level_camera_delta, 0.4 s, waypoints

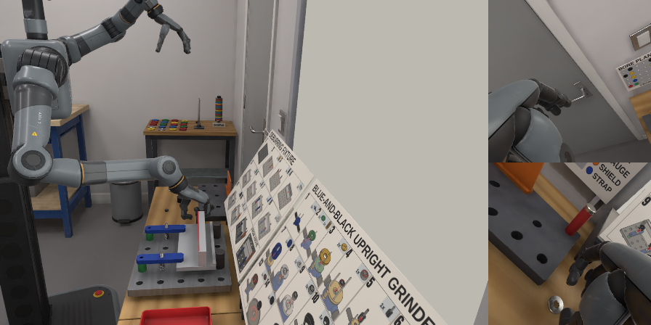R -133 561 1034, 1 100 -2, 97 0 25, 17, tips 18 23 107, 26 69 109, 6 44 75, -13 40 67. L -281 28 1434, 0 100 0, -91 0 -42, 96, tips 17 13 122, 29 -106 123, 6 -107 125, -18 -107 121. Base. Camera 1412, 1 32 95, 100 -4 0

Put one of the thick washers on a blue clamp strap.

R500533500500500500501t500499500i500500500m500500500r500500500 L500500500500500500500 B500500500
